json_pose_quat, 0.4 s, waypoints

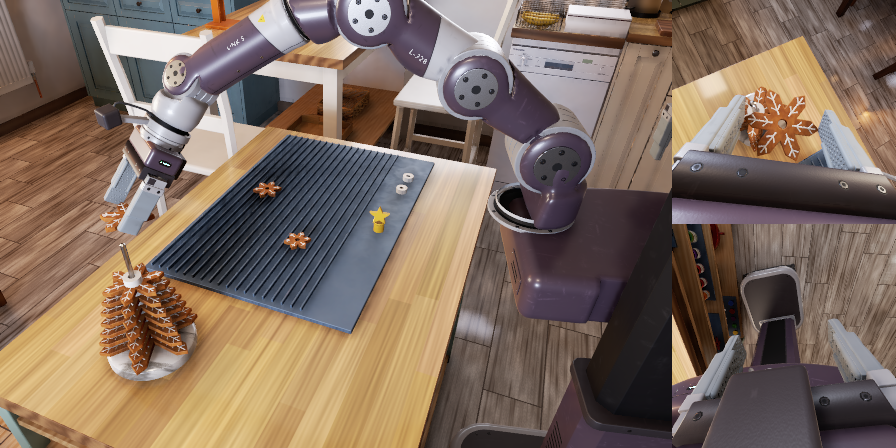R 255 -111 274, 0 0 -100, 0 -100 0, 94. L -43 810 261, -39 48 -79, 77 64 1, 82. Base. Camera -619 405 693, 80 11 -59, 14 -99 1
{"right": {"position": [0.255, -0.111, 0.274], "rotation": [0.001, 1.000, 0.000, 0.000], "gripper": 0.094}, "left": {"position": [-0.043, 0.810, 0.261], "rotation": [0.295, -0.400, -0.856, -0.143], "gripper": 0.082}, "base": [0.000, 0.000, 0.000]}

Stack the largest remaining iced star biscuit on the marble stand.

{"right": {"rotation": [0.000, 1.000, 0.000, -0.001]}, "left": {"position": [-0.085, 0.803, 0.249], "gripper": 0.078}}
